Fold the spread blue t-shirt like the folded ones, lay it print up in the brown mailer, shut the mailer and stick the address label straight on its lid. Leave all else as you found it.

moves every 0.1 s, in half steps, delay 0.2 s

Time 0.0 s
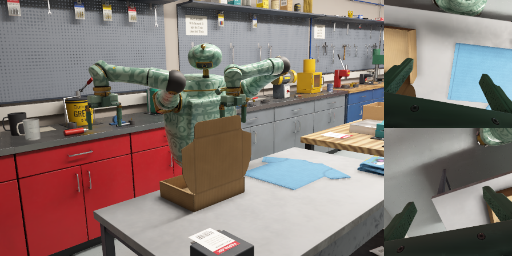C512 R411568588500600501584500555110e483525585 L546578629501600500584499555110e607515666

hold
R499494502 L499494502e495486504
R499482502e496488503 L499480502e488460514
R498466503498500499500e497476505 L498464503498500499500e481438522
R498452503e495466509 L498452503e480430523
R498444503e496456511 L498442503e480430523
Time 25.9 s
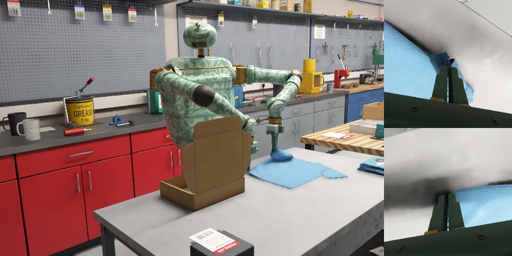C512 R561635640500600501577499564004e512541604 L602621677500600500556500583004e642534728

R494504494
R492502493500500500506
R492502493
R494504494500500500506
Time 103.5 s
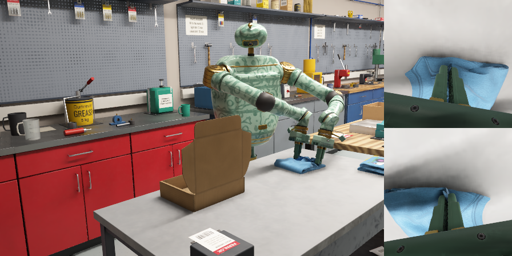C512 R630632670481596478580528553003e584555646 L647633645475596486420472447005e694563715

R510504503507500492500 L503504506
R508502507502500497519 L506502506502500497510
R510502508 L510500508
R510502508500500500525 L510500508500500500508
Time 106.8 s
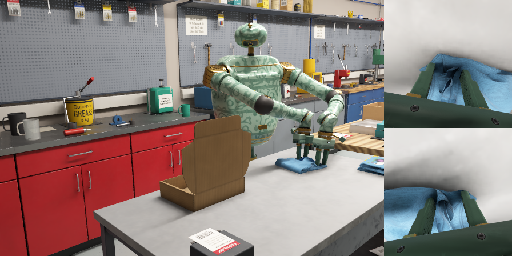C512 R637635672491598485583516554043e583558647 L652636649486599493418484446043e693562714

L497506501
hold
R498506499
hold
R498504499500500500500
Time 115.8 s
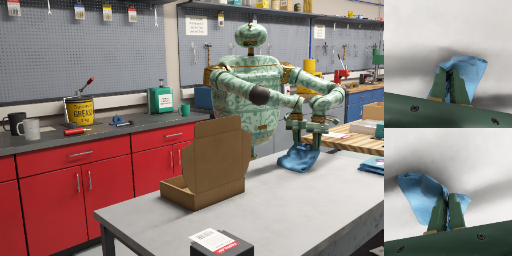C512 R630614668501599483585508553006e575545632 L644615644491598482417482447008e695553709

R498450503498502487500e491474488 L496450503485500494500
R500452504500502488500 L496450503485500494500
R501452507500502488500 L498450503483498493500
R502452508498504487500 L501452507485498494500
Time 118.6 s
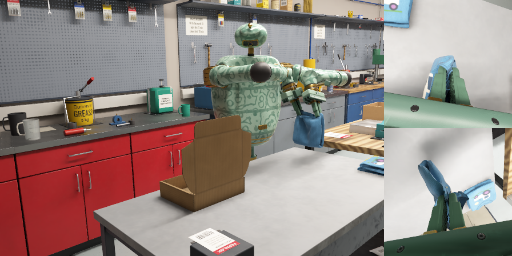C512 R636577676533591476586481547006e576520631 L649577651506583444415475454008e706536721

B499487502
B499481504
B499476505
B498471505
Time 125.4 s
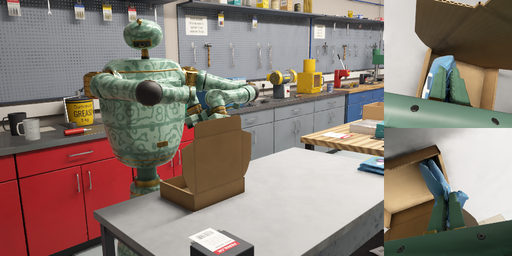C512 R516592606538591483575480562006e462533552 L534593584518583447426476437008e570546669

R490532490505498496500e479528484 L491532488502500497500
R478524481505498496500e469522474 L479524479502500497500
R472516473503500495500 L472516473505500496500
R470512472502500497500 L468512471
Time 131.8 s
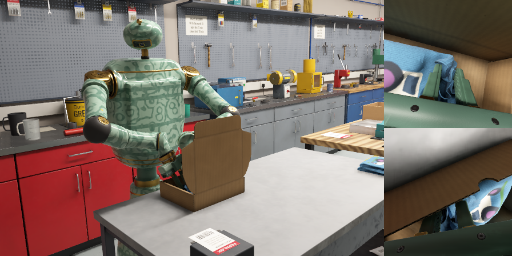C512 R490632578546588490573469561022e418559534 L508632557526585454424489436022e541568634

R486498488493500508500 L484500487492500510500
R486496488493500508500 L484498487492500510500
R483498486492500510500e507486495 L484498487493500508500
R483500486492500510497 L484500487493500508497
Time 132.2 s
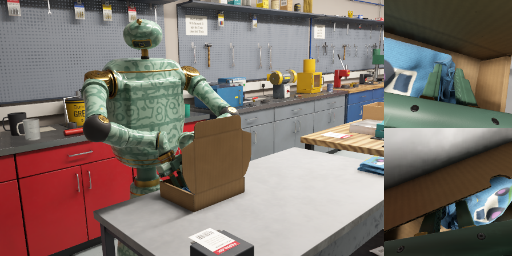C512 R487632575541590486574476562022e418558533 L505631554521584450425481437022e541569634

R484498487493500508500 L484500487492500507496
R485498490493500508496 L485500490492500507500
R487496490493500508500 L487496490493500508500
R490492490493500508500 L489492491493500508500
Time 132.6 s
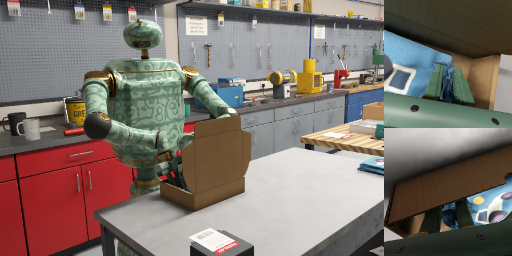C512 R484632573536592482575483563022e419556532 L502631551517582446426474438018e540570633

R492484493 L492484493
R495476497496500503500 L496476495498502503500
R498466499 L497464498
R500456500 L500456500
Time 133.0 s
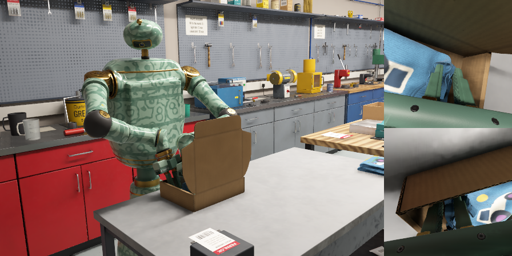C512 R481629571531592478576489564018e420553531 L499629549513581443428468439018e540570633

R502450501 L501450503
R503448504e509462491 L503448504
R504454505 L503454504
R503464504 L503464502
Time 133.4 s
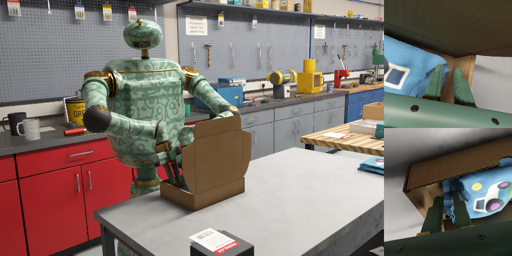C512 R481621570531592477576490564018e420549530 L499621549512581442427467439018e542567633

R501480503 L502480501
hold
hold
hold
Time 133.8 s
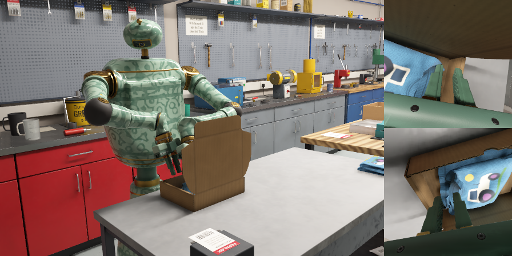C512 R482613571531592477576490564018e422544529 L500614550512581442427468439018e544564633

hold
R500500500
L500498504
L505492516498496503500
R499498502500500500497 L511486529496492507500
L518478542494488510500
L522472551495486513503
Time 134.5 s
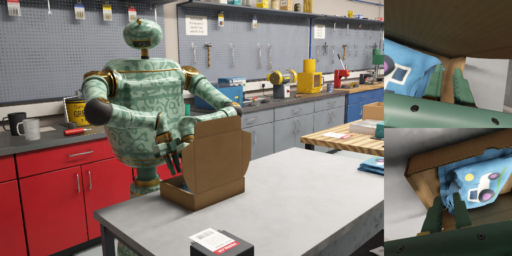C512 R482613571531592477576490564018e422543529 L501612552512581442429466438018e547564635

R500498500 L528466557496484516500
R500498500500500500496 L531462559495484518500
L534458558493484517500
L536458554493484517500
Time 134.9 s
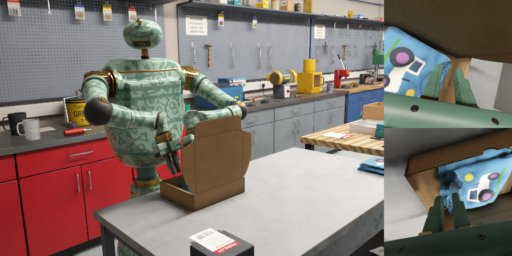C512 R482613571531592477576490564015e422543529 L505607561510580440438458434021e553564643

R500498500 L536462547495484522500
L533464539495484525500
R500498500501500503500 L531466531494486527500
R502498501500500504503 L527468529495486529503
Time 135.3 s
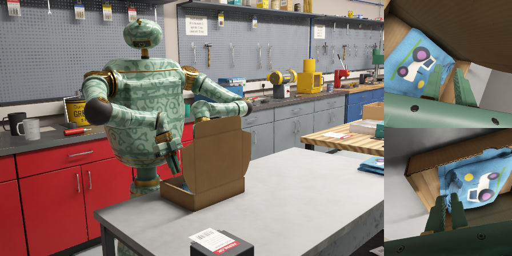C512 R482613571531592477576490564011e422543529 L514597574505578437456445429021e563560660

R504498500 L527468529496486532500
R505500498501500503496 L528464527494486531500
R505500498 L528464527494486531500
R508498498501500503500 L528464527494488531500
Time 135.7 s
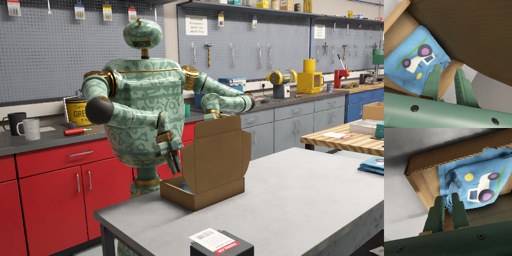C512 R483613571529593478576492564014e423542529 L520590580495576435477436427024e567556674

R508498498 L529464525494488531500
R510500499499500502500 L529462525494486531500
R508500498499500502500 L526464524494486531500
R509498496501500503503 L524468523494488531503
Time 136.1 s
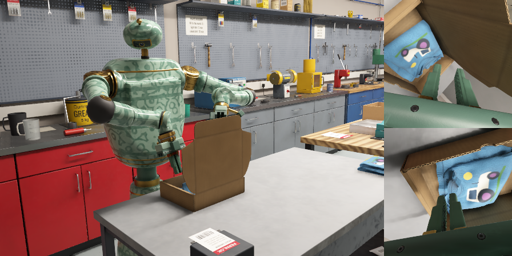C512 R484613570527594478576493564007e425542530 L526583585485571431500430428024e569550688

R511498497501500503503 L523470520494488531500
R511500497500500504497 L523472517494488531500
R510500499 L519476515497490530500
R509500496501500503500 L517480514499492531500
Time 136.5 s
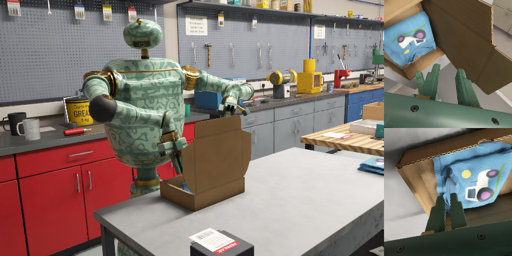C512 R487613570525594478577494564003e427541530 L532576589476564427523431432027e569545699

R512500495500500504500 L516482509500494532500
R514500496500500504500 L517484507502498533500
R516500495500500504500 L518484505504498534500
R516502493502500505495 L520482502503498536500
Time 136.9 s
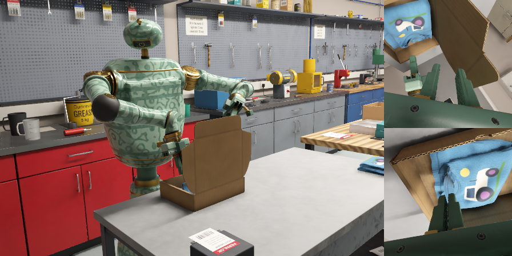C512 R489613569523595478577496564004e429541530 L535572592468558425541437434027e568543704

R517502494502500505500 L519482499501498535500
R518502492500500504500 L519484499502500533503
R520502493500500504500 L520484497502500533500
R520502493500500504500 L519484495504498534500
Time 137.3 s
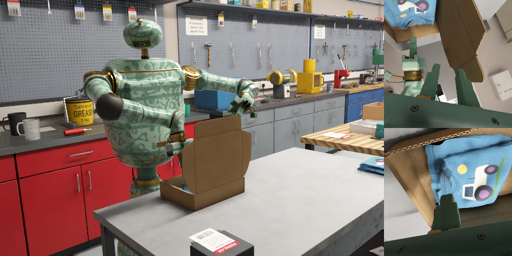C512 R493614567519596479577499564000e432540532 L540568592454549426558454433027e568543705

R518502492500500504500 L519484495503498536500
R518502492500500504500 L517486494501498535500
R517502494502500505500 L518486492502498533500
R516502495502500505500 L517488491504498534500
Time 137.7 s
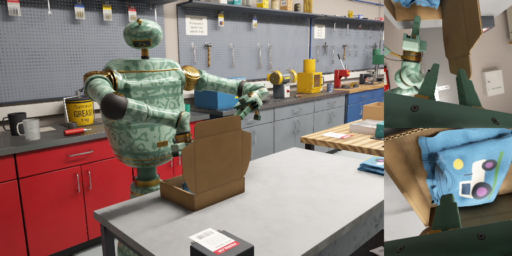C512 R497614565515597479577502564000e436540533 L544565591443538427568472433030e568546703

R515502494500500504500 L513490489504498534500
R515504494500500504500 L511492488500500532500
R518506492499500506500 L512492482495506529500e493544467
R522510489501500507500 L516494475491510525500e490562449
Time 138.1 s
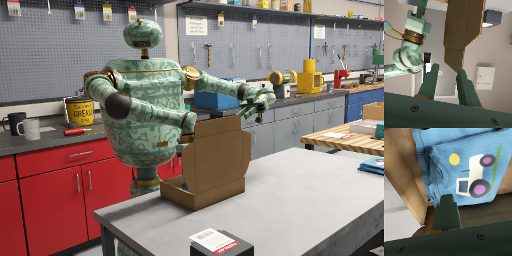C512 R500615564511597480577505564000e439540535 L548563589437525427574492433030e567550699

R522514489501500507500 L517498470488514521500e481576432
R519516490501500507500 L516502472486516517500e472576423
R512512495502500505500 L513504477486514513500e471562429
R505508498501502503500 L506506485490510510500e476544445
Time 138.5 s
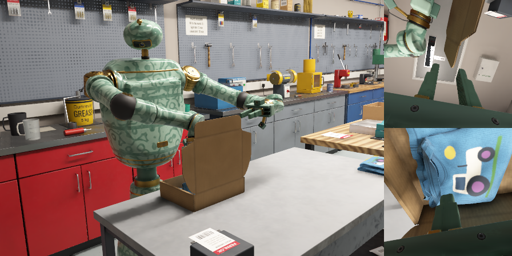C512 R505618562506598480576509564000e444542538 L551562583427508432569500427030e563564685

R500504500 L500504491e486524472
R498500499500500500500 L499502497
hold
hold
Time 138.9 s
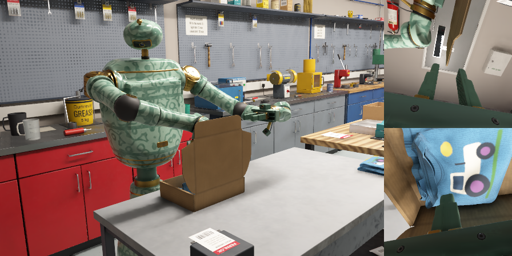C512 R506619561503598481577510563000e445543539 L553563580423500436564500423030e560570678

R500506500
R500512500
R502518501
R501524498
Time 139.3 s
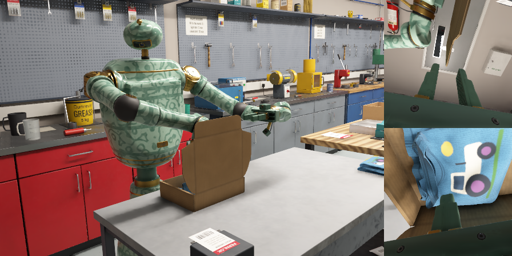C512 R506620561503598481576510564000e444543539 L553563580423500436564500423030e560570678

R501528498
R502528497
R502528497
R501526498
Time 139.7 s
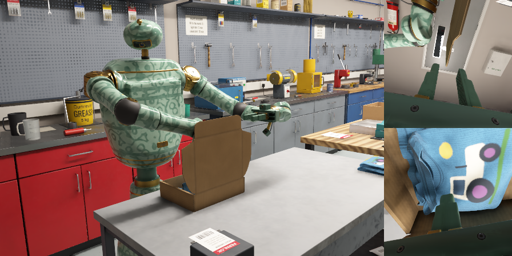C512 R507626560503598481576510564000e445547540 L553563580423500436564500423030e560570678

R501520498
R502514501
hold
R500500500
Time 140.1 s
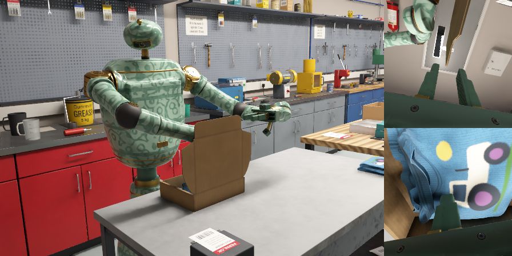C512 R507631560503598481576510564000e445550541 L553563580423500436564500423030e560570678

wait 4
R500500500
R500502500
hold
R497502501
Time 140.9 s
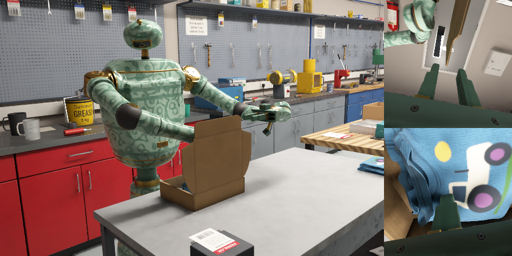C512 R507632560503598481576510564000e445551542 L553563580423500436564500423030e560570678

R498502499
R500502500
R500502500
hold
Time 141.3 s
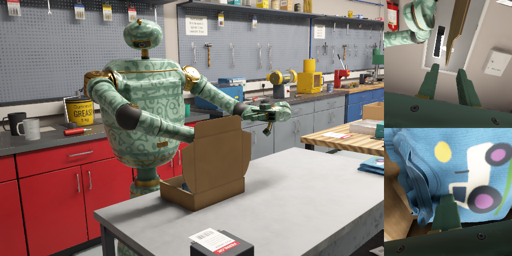C512 R507632560503598481576510564000e445551542 L553563580423500436564500423030e560570678

R498502499
hold
R500502500
hold
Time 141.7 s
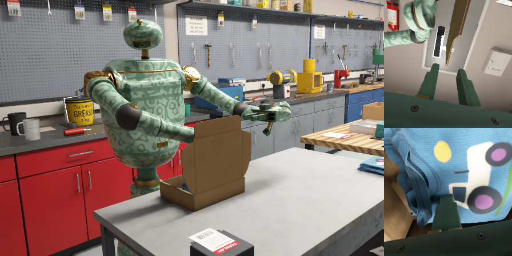C512 R507633560503598481576510564000e445551542 L553563580423500436564500423030e560570678

R499502502
hold
hold
R500500500
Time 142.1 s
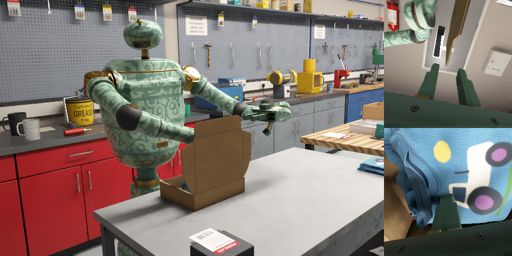C512 R507633560503598481576510564000e445552542 L553563580423500436564500423030e560570678

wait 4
R498500499
R498502499
R500502500500500500510
R498500499500500500509
R498498499500500500505
R497498498
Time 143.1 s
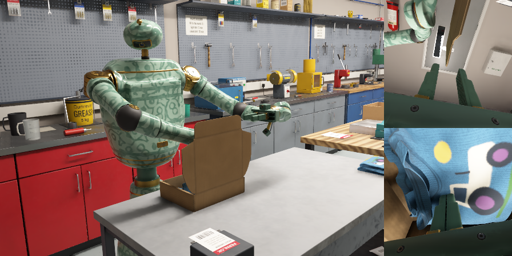C512 R507633559503598481576510564010e445552542 L553563580423500436564500423030e560570678

R497498498500500500508
R497500498
R497500498500500500507
hold
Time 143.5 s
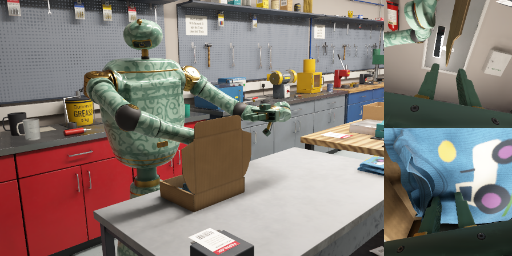C512 R506633559503598481576510564023e444551541 L553563580423500436564500423030e560570678

R497498498500500500508
R497500498
R497500498500500500508
R497500498
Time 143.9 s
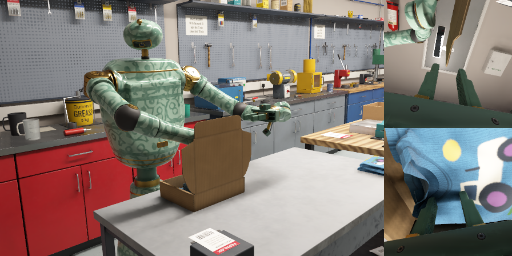C512 R506633558503598481576510564038e444551541 L553563580423500436564500423030e560570678

R497500498500500500508
hold
R497500498500500500507
R497500498
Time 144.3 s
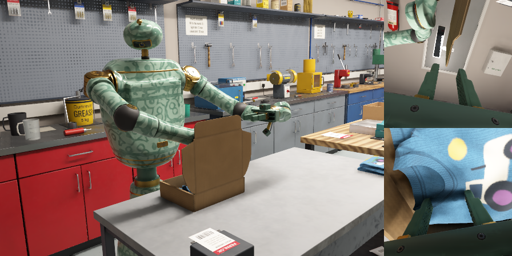C512 R505633558503598481576510564054e443551541 L553563580423500436564500423030e560570678

R496500495500500500508
R494500494
R494500494499500502508
R494500494
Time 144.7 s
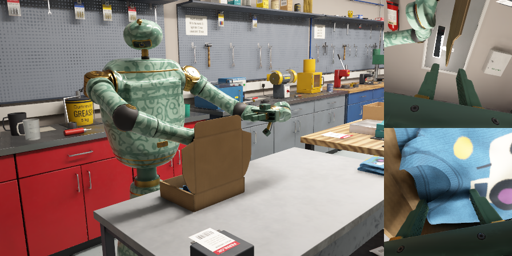C512 R505633557504598481576510564069e442551540 L553563580423500436564500423030e560570678

R494500494500500500507
R492500493
R491500495
hold
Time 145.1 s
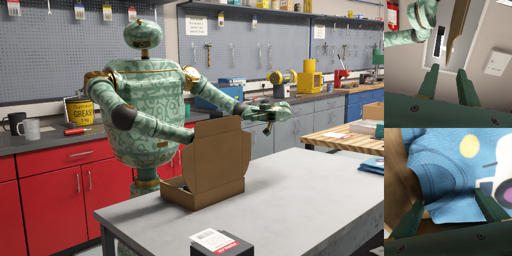C512 R504633556503598481576510564084e441551539 L553563580423500436564500423030e560570678

hold
hold
R498490499
R498478499497500501497
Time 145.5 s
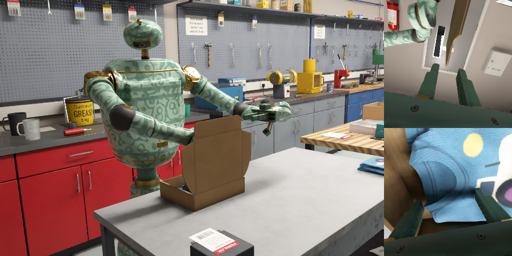C512 R503633556504598481576509564084e440551539 L553563580423500436564500423030e560570678

R496466503
R496458507499500502495
R493454512501500503500
R488454518503500504490
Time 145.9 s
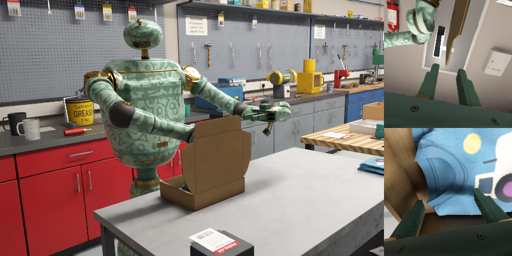C512 R502626556503598480576510564076e440547537 L553563580423500436564500423030e560570678

R483460527503500504500
R478468536504500505489
R475472541504500505500
R474476543504502505490
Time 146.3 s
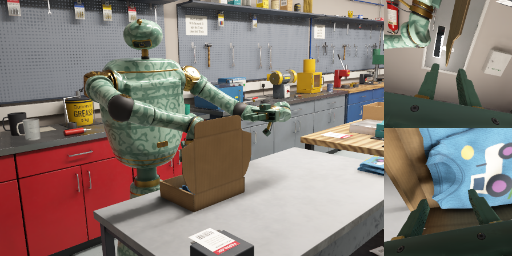C512 R500618561502598482576511564055e440542536 L553563580423500436564500423030e560570678

R475478541
R477480537503500502495
R483484530
R487490523
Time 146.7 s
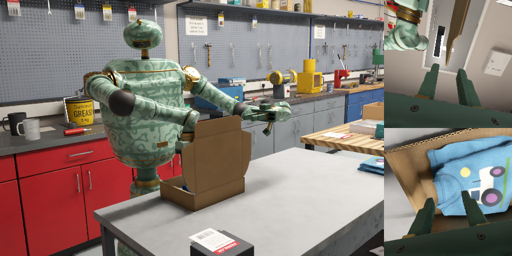C512 R494613571499599484576511564040e441537535 L553563580423500436564500423030e560570678

R493494512501500503500
hold
hold
hold
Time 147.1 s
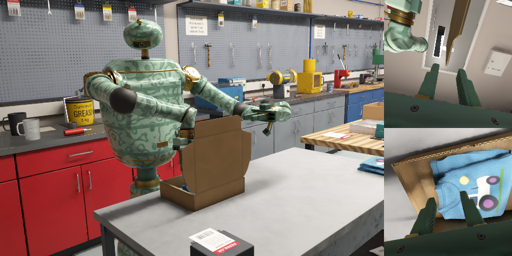C512 R493611573498599485576511564040e442536536 L553563580423500436564500423030e560570678

R503508504502506501491
R508516507502512501476
R512524507503518502500
R514530508505522503492
R514536508505526503500
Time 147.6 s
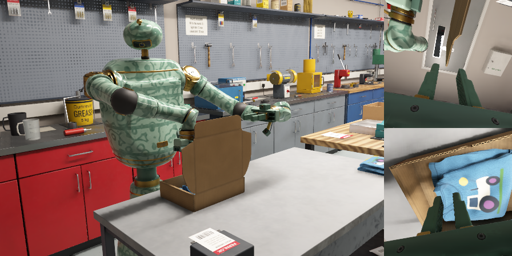C512 R493613574497599486579511561016e443537537 L553563580423500436564500423030e560570678

R512538507505526503494
R508540507503518502500
R506542506503510499500
R503542502
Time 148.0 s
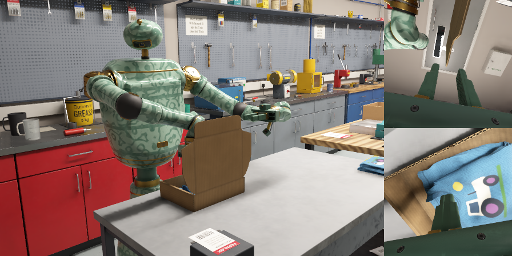C512 R496621575492599491588511546000e446542540 L553563580423500436564500423030e560570678

R503538502
R502530501
R499522502
R499512502
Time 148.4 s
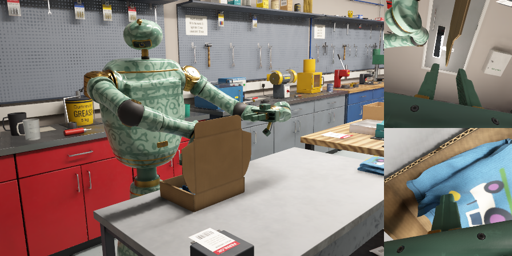C512 R498631576492599493590511542000e447549543 L553563580423500436564500423030e560570678

hold
hold
hold
hold
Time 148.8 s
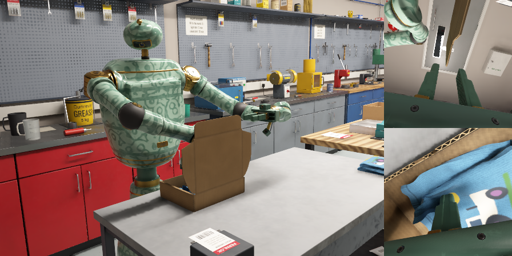C512 R498633576492599492590510542000e447550543 L553563580423500436564500423030e560570678

hold
hold
R498500499
R498502499
hold
hold
R500502500
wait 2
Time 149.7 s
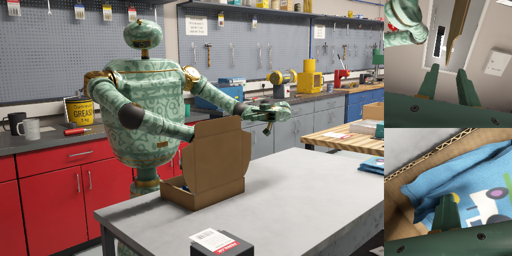C512 R498633576492599492590510542000e447551543 L553563580423500436564500423030e560570678

hold
R497498501500500500510
R494498499500500500509
R491500495500500500507
R491500495
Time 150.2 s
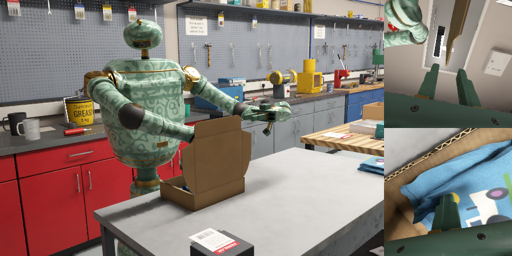C512 R497633576492599493590510542010e447550543 L553563580423500436564500423030e560570678

R490498497500500500508
R490498497
R491500495500500500508
R491500495
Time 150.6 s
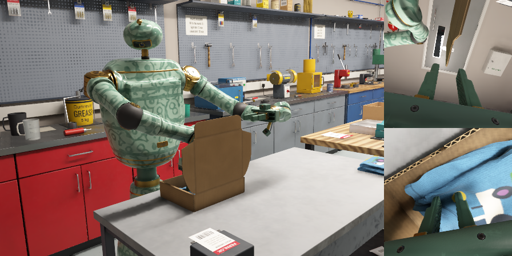C512 R496633575492599493590510542023e445550541 L553563580423500436564500423030e560570678

R492500498499500502508
R492498498
R490498497500500500508
R490500497
